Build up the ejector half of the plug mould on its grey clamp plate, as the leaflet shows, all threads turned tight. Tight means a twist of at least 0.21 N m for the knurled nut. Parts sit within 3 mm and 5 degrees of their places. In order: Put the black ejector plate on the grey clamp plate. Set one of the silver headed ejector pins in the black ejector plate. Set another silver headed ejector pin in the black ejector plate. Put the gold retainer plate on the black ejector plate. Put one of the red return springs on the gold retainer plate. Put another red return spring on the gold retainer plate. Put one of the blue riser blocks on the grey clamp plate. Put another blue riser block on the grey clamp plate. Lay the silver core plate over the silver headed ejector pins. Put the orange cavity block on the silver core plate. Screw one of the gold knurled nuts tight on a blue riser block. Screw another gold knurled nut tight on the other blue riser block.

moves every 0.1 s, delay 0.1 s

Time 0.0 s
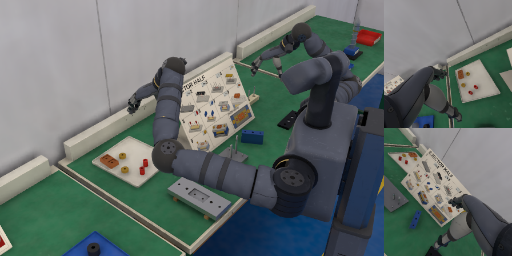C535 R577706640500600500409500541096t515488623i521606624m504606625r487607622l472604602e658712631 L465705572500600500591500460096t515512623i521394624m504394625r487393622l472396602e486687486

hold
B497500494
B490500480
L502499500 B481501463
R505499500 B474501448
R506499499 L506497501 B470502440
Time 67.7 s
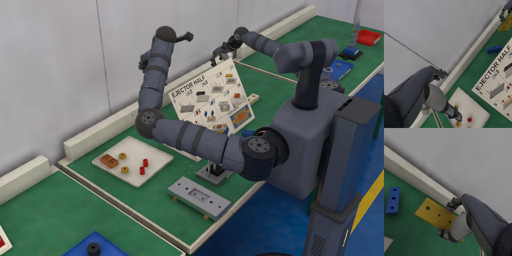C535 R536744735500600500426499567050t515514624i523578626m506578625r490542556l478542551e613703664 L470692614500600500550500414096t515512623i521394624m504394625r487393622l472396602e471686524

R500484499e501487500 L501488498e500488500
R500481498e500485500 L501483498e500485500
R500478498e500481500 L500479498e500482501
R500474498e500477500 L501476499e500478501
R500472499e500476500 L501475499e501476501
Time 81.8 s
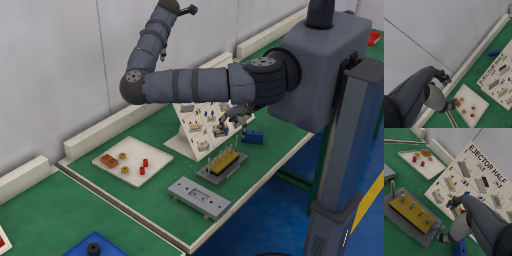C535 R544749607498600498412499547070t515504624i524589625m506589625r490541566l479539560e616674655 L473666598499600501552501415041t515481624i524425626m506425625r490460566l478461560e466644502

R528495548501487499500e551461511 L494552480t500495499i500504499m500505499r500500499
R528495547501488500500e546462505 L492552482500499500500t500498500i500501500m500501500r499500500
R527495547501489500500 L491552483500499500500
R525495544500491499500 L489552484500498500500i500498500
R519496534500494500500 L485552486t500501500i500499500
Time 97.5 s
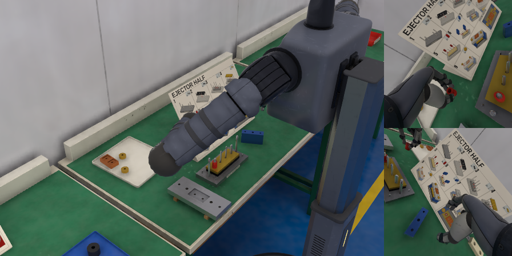C535 R565744644499600500402499518070t515504624i524589625m506589625r490541566l479539560e650647659 L500752582499600502528502404011t514468624i525443626m506441625r490457556l478458551e485686482

L549478513e509515524
L547479517e511516531
L546481520e515518536
L548484521t503485495i497510496m500506497e520519539
L542498520t503487496i497509496m500505498e522518534
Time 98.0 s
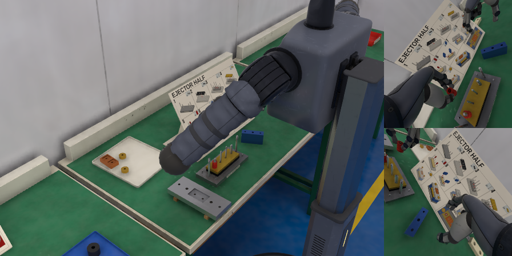C535 R565744644499600500402499518070t515504624i524589625m506589625r490541566l479539560e650647659 L526741590499600502528502404011t514468624i525443626m506441625r490457556l478458551e491695495

L532520515e523516522
L521530509t503486496i498509497e519513509
L509526504t503485496e511508501
L502517500t503483495i498510497m500506498
L499508499i497511496m500506497
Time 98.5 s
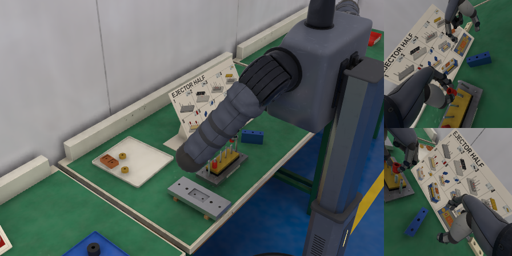C535 R565744644499600500402499518070t515504624i524589625m506589625r490541566l479539560e650647659 L541749597499600501528502404011t515468624i525442626m506441625r490457556l478458551e502703506

hold
L500500500m499507497
hold
L500501500
L499503499501500499500
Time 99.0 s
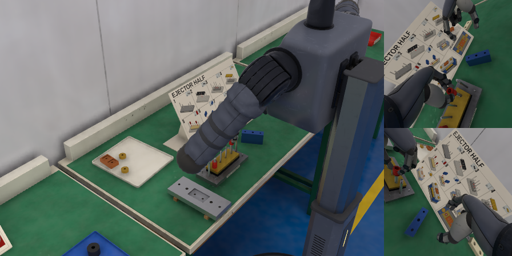C535 R565744644499600500402499518070t515504624i524589625m506589625r490541566l479539560e650647659 L541751597499600502528502404011t515468624i524442626m506442625r490457556l478458551e502703505

L499504499502500498500
L499504500502500498500
L500504500501500498500
L500505500501500498500
L500504500
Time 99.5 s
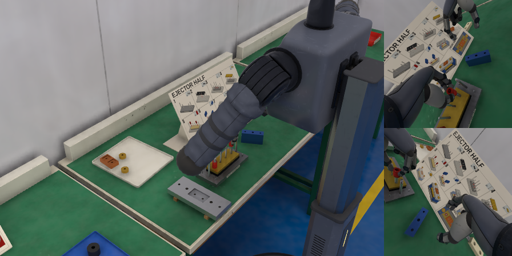C535 R565744644499600500402499518070t515504624i524589625m506589625r490541566l479539560e650647659 L541753597502600504528503404011t515468624i524442626m506442625r490457556l478458551e502703503

hold
hold
L500506500
L500513500
L500517500
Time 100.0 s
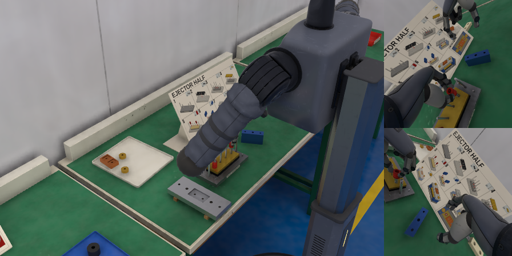C535 R565744644499600500402499518070t515504624i524589625m506589625r490541566l479539560e650647659 L541755597503600504528503404011t515468624i524442626m506442625r490457556l478458551e503704502

L500517499
L500513499
L500508500
L500504500t502483495m500506498
hold
